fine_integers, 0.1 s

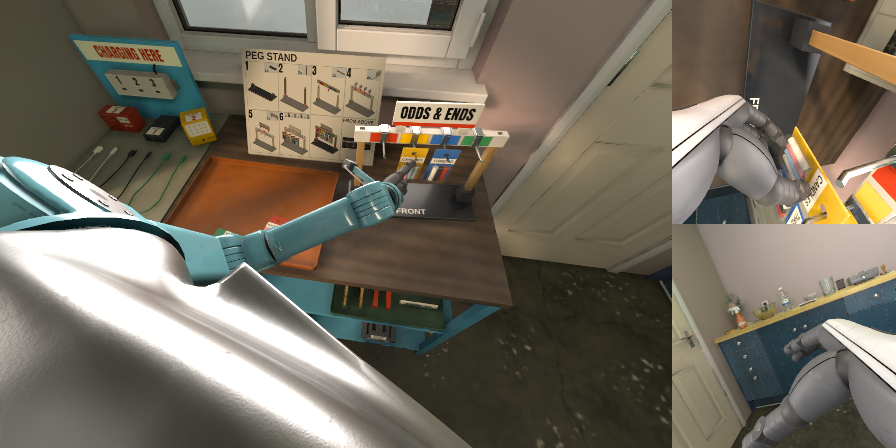R 232 -493 100, 93 16 -34, 25 -93 25, 96, tips 15 -12 123, 21 106 124, 4 106 125. L 573 190 149, 100 -2 6, -6 -4 100, 30, tips 14 -16 124, 16 -77 126, 6 -44 67. Base. Head 38 55. Camera 108 44 602, 45 35 -82, 62 -79 0
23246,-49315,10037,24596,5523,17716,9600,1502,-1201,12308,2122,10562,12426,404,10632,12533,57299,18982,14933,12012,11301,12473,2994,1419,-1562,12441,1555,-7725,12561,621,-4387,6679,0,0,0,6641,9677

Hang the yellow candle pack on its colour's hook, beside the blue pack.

23227,-49309,10042,24596,5523,17716,9600,1500,-1198,12309,2123,10560,12426,403,10630,12534,57282,18974,14913,12018,11310,12466,3117,1425,-1453,12433,1548,-7891,12552,619,-4388,6669,5,16,0,6618,9672
